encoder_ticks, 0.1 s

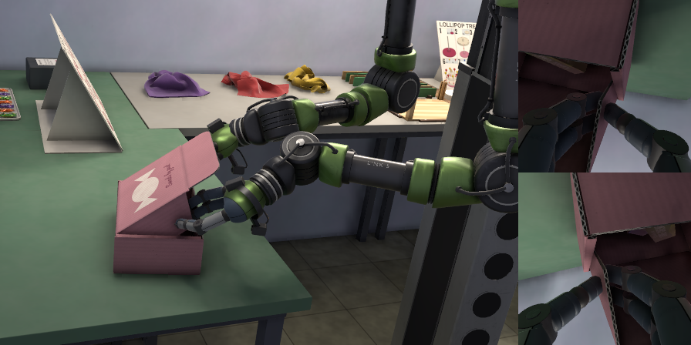R joints -29 -16 105 -57 -62 -30, 518 -103 110, 82 25 -52, -20 97 14, 0, tips 0 -9 144, 12 6 145, -12 6 146. L joints -26 -17 105 -56 -59 -31, 518 115 107, 82 -26 -51, 20 97 -16, 0, tips 0 6 145, 12 -8 147, -12 -9 146. Torso joints 688. Base. Camera 640 1152 650, -21 -90 -38, -98 18 13
1721,1865,3243,1395,1338,1702,0,0,-9,144,12,6,145,-12,6,146,1752,1854,3246,1406,1375,1698,0,0,6,145,12,-8,147,-12,-9,146,688,0,0,2048

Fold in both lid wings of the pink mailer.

1756,1909,3304,1526,1244,1512,0,0,3,139,12,-5,140,-12,-5,141,1781,1898,3312,1539,1265,1499,0,0,-8,138,12,6,140,-12,0,142,688,0,0,2048
